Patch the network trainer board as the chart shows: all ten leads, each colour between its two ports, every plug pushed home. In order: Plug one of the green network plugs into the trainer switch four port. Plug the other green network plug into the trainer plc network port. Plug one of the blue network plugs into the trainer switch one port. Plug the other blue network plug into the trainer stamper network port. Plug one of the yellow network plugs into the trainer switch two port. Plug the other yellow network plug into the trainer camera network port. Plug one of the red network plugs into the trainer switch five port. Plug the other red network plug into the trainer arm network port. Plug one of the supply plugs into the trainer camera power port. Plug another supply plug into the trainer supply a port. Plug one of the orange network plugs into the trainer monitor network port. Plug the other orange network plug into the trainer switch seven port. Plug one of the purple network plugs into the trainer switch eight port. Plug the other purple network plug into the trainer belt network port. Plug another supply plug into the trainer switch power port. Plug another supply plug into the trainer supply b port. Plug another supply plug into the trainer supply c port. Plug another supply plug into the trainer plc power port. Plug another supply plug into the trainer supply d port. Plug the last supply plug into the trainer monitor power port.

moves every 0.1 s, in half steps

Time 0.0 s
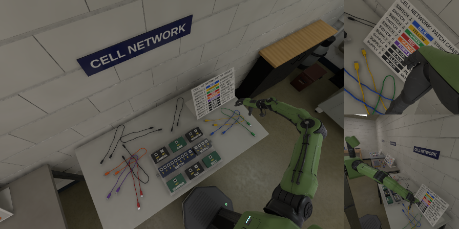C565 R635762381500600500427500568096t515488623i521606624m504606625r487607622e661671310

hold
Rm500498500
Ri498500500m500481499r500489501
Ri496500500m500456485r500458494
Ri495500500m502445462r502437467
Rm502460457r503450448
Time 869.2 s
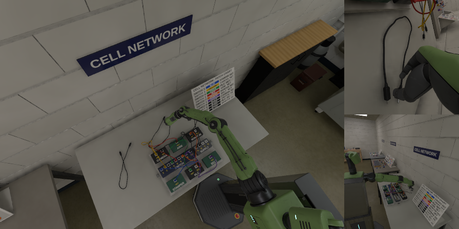C565 R498806379472586542429511430014t515526624i515568626m507543574r490541566e571722335

R495472494510480481500
R497484494507488487500
hold
hold
hold
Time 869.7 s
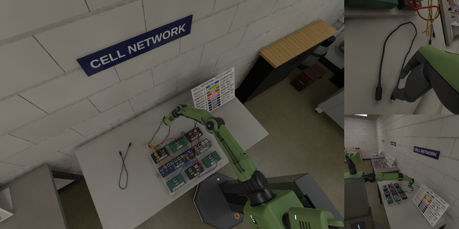C565 R498802378476586544437521425014t515526624i515568626m507543574r490541566e566717334

hold
R489490507499508506500
R480480518499518512500
R475474527497526514500
R471472529498528518500
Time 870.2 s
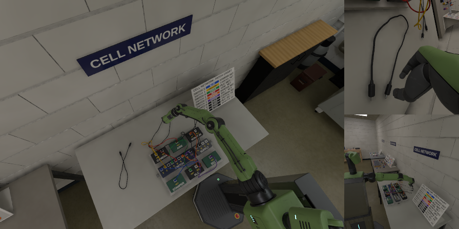C565 R494799382475585546428515433014t515526624i515568626m507543574r490541566e566718334

R471470531498530520500
R473470533496532521500
R475472533494532521500
R477474530494530519500
R481476530494530519500
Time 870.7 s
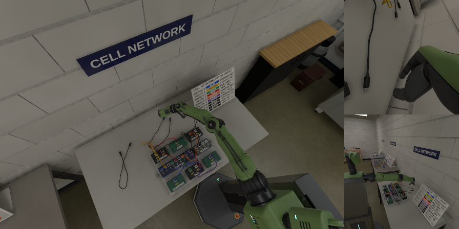C565 R487791390474583550410498456014t515526624i515568626m507543574r490541566e567720334

R483478528494530521500
R486484525492532521500
R488488523492532519500
R490492521492530519500
R492494519492530519500
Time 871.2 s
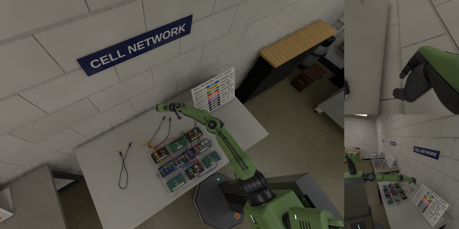C565 R483787397474582551404478485014t515526624i515568626m507543574r490541566e568723334

R494498517492532517500
R493502513492532517500
R495506509492530517500
R497506508492530517500
R497504506490532517500
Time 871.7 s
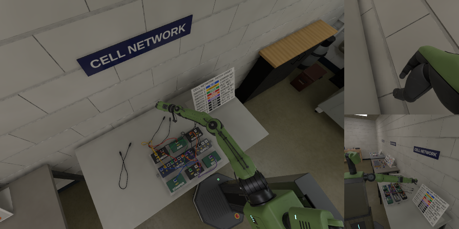C565 R482788401476582551409463516014t515526624i515568626m507543574r490541566e569727333

R499504506490532519500
R500504504492530517500
R500504502492530517500
R502504502492532519500
R504504502492532519500
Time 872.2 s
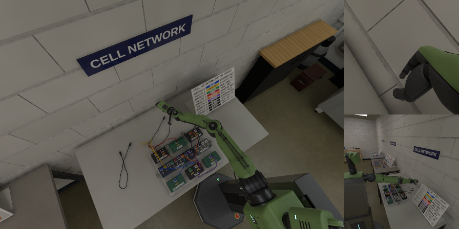C565 R482789402477583551425451545014t515526624i515568626m507543574r490541566e569731333

R504502500492530517500
R504502498492530517500
R506500497492532519500
R506500495492532519500
R508500495492530517500
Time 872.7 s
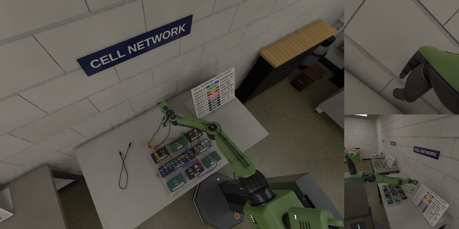C565 R483790402477583551452445568014t515526624i515568626m507543574r490541566e568736331

R510500495492530517500
R511500493492532517500
R511500491492532517500
R513498489492532517500
R515500488492530517500
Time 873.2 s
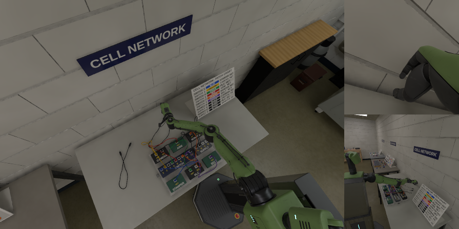C565 R486790400479584551484446582014t515526624i515568626m507543574r490541566e566740328

R515498488494530519500
R515498486494532519500
R515502484492532517500
R515500484492532517500
R517498484494532517500
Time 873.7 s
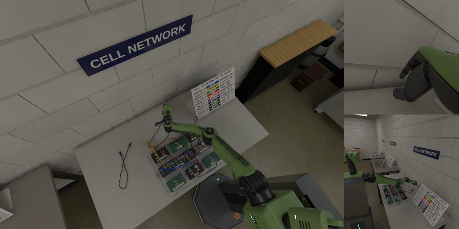C565 R490790396480584551518452586014t515526624i515568626m507543574r490541566e563743325

R517498484494532517500
R516500482494532517500
R516502480494532517500
R516502480494532517500
R518502480496532517500
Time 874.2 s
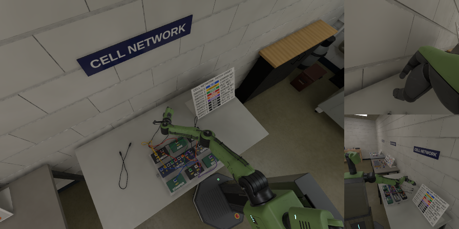C565 R494791391481583552550463578014t515526624i515568626m507543574r490541566e559745322

R518500478496532517500
R516500476496534517500
R516502474496534517500
R516502474495532515500
R515502472495534515500
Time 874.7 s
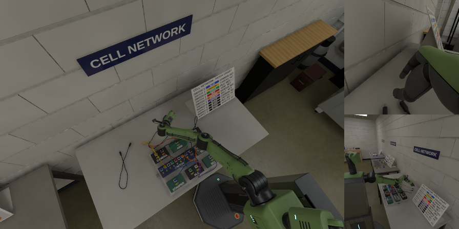C565 R499791385485583554577475559014t515526624i515568626m507543574r490541566e554747318

R515504472497534514500
R515504470497534514500
R513502469497534514500
R513504467499534512500
R513504465499534512500
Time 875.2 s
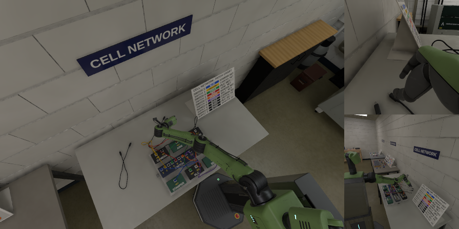C565 R502792377492582556594488532014t515526624i515568626m507543574r490541566e549747313

R512502463499536510500
R512500461499536510500
R510498459501534508500
R508498461501530506500
R506498475500518502500
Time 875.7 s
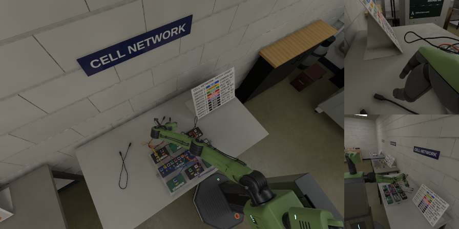C565 R505792367503582557600497500014t515526624i515568626m507543574r490541566e543746308

hold
hold
R500500500
B501500500
B509500493
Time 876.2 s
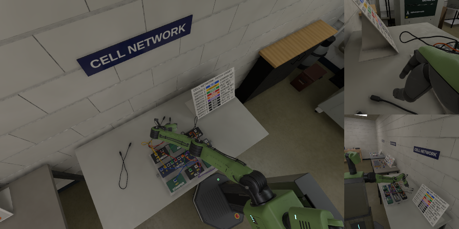C565 R506792366504582557600497498014t515526624i515568626m507543574r490541566e543746308

B524500482
B539499471
R492504499500502500500 B548498464
R496502501 B550498463
B543499470
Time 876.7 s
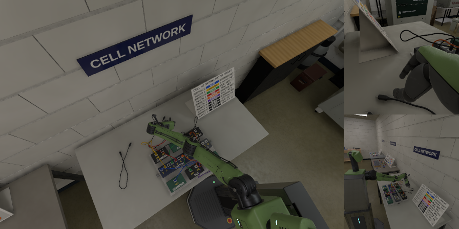C565 R502792371510582556599497486014t515526624i515568626m507543574r490541566e533745310

R504498501 B529499479
B512500490
R506498499
hold
hold
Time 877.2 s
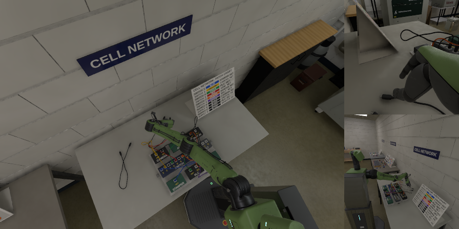C565 R502792374512582556598497482014t515526624i515568626m507543574r490541566e529745311

hold
hold
hold
hold
R500504500
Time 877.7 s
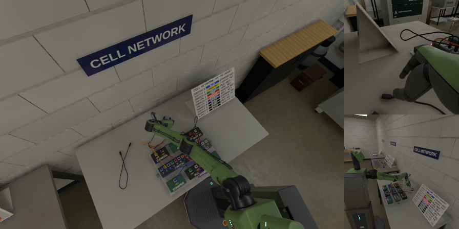C565 R501792373512582556598497483014t515526624i515568626m507543574r490541566e529745311

R500518500e500518500
R500534498e500536500
R500540500e500544500
R498536500e500538502
R500522500e500526500
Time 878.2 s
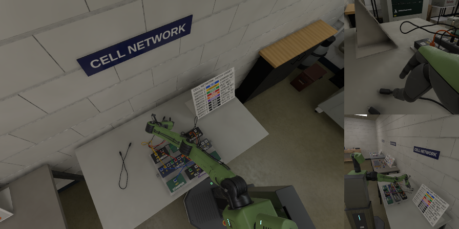C565 R501801373512582556598497483014t515526624i515568626m507543574r490541566e529754311

hold
hold
hold
hold
R502512510506494500500
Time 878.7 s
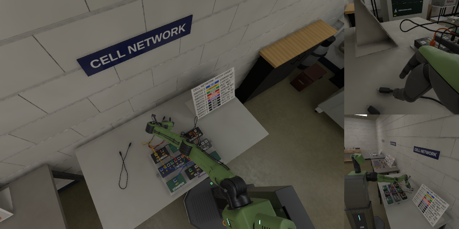C565 R501802373512582556598497483014t515526624i515568626m507543574r490541566e529755311

R507522521513488501500
R509524527515486500500
R507524527515484500500
R506524523513486501500
R505524519509488502500
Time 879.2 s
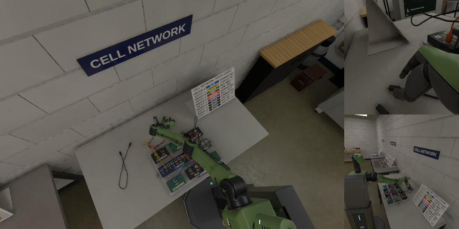C565 R503808380505575566600499495014t515526624i515568626m507543574r490541566e535760312

R501522514505492503500
R502520508502494501500
R501516506500496500500
R501512504498498500500
hold
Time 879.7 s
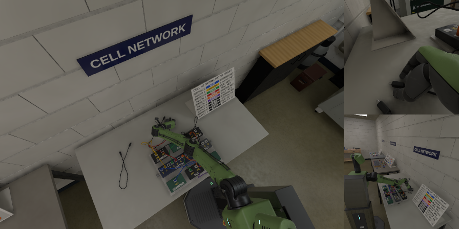C565 R503813383500574568600500500014t515526624i515568626m507543574r490541566e536761312

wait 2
R498502500
Rt500504500i501493499
hold
Rt499504500i500494500
R500502500500500500500t499504500i500496500
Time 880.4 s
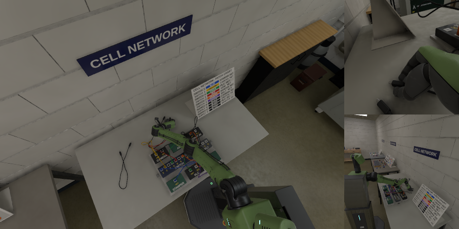C565 R503813383500574568600500500008t516530624i516562625m507543574r490541566e536761312

Rt499504500i500496500
Rt499504500i500495500
Rt499505500i500496500
Rt499505500i501495500
Rt499504499i501496499
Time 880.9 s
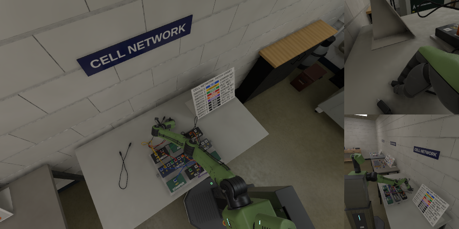C565 R503813383500574568600501500002t516533625i516558626m507543574r490541566e536761312

Rt500509497i502491497m500500498r500500498
Rt500514495i502486494m500500497r500500497
Rm500500497r500500497
Rt500516495i502485495m500500497r500500497
Rm500500497r500500497
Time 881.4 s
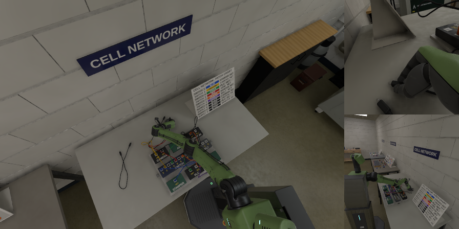C565 R503813383499574568600501500000t517534625i516556625m507543571r490541563e536761312

Rm500500497r500500497
Rm500500497r500500497
hold
R500500500m500500497r500501497
R500492500e500492500
R500482500m500500497e500480500
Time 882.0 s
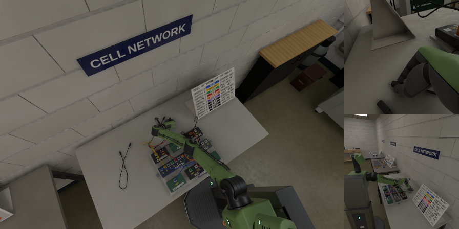C565 R503812383500574567600500500000t516534625i516556626m507544566r490541557e536761312

R500470500t501511497i502490496m500501498r500501499e500470500
R502460500t500507498i501493497e500464500
R502452500r500501500e500458502
R500446500m500500501r500500501e500454502
R500448498e500454502
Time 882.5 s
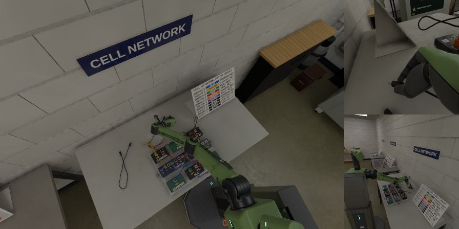C565 R503801383500574568600500500002t516534625i516557626m507545564r490543557e536750312

R501452498e500456502
R502456500e500458500
R502454500e500456500
R502454500e500456500
R502454500e500456500
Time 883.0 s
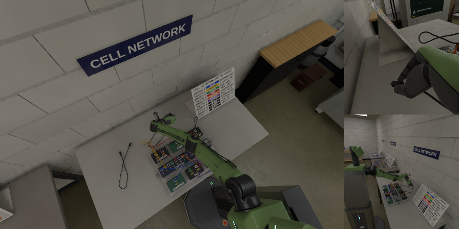C565 R503788383500574568600500500002t516534625i516557626m507544565r490542557e536738312

R501456498e500456500
R500456498e500458500
R500452500e500456502
R502452500e500456502
R502456500t501508498r500500501e500456500
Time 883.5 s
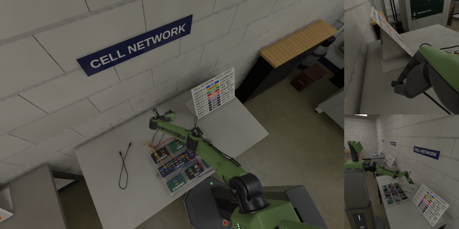C565 R503776383500574568600500500002t516534625i516557626m507544565r490542557e536725312

R501456498e500458500
R500452498e500456500
R500454500e500456500
R502454500e500456500
R502454500e500456500
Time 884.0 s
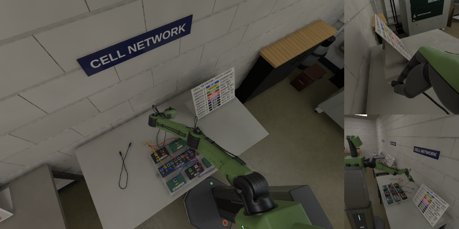C565 R503763383500574568600500500002t516534625i516557626m507544565r490542558e536713312

R501458498e500458500
R501466498e500460498
R500478500e500472498
R500488500e500486500
hold
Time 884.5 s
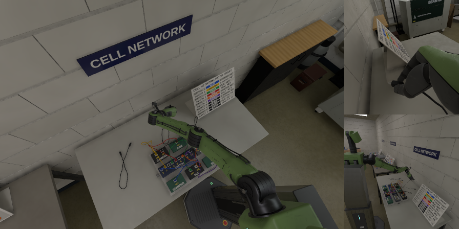C565 R503756383500574568600500500002t516534625i516557626m507544565r490542558e536704312

hold
hold
hold
hold
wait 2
R495482503504496501500
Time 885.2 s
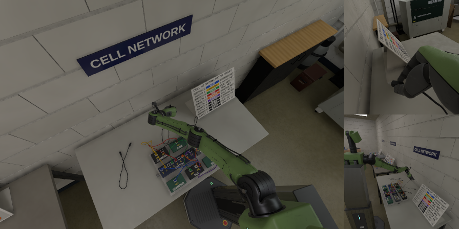C565 R503756383500574568600500500002t516534625i516557626m507544565r490542558e536704312

R487464507510492500500t502509497
R483448506515486500500r500500499
R480436503516484500500
R474424496520480499500m500500499
R469414491523476500500
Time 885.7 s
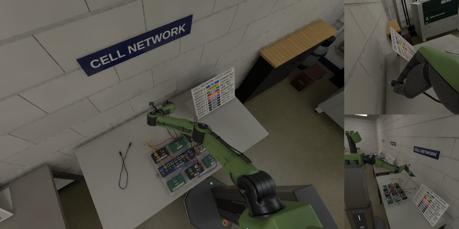C565 R497740384490564576599500513001t517535624i516557626m507544565r490542557e543702317

R467412483523474500500i502490497
R466412480521474501500t501511497i502488496r500501499
R465414476519474501500t501513496i502487495m500501499
R463414474517476504500t501514496i502485495
R464414470517476504500t501513496i502487495
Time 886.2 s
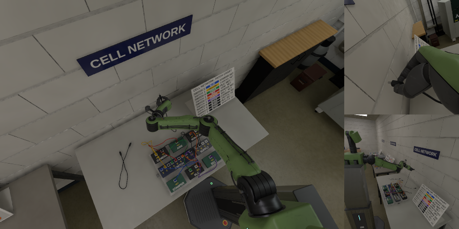C565 R487716379469548582593497537001t517535624i516556626m507545563r490543556e549693325

R465416466517474504500t501511497i502489497
R465420459517474504500t501508497i502492497
R466424455516474504500
R468430454514474505500t501508498i501491497
R472438455513476503500
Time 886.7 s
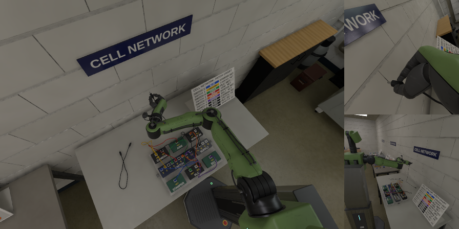C565 R477694367448534578582493557002t517534624i517557626m507545563r490543556e551682329

R477446458511480503500
R480454462509482504500
R484462467509484502500
R486470470508486500500m500499501
R489476474506488500500
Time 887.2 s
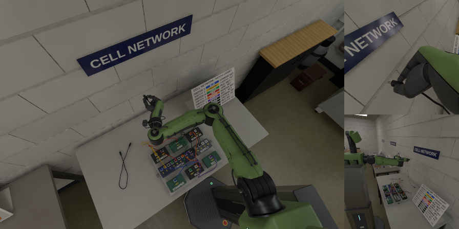C565 R471682357435526571571488569002t517534625i516557626m507545563r490543556e551674331

R493482479504492501500
R497490488502496501500
hold
hold
hold
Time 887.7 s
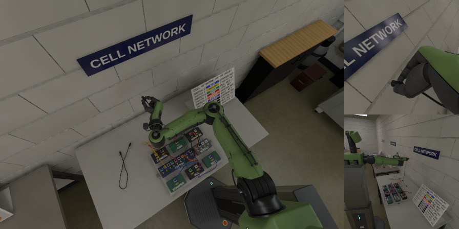C565 R470680354432524569569487572001t517534625i516557626m507544564r490543556e551672331

hold
hold
hold
hold
hold
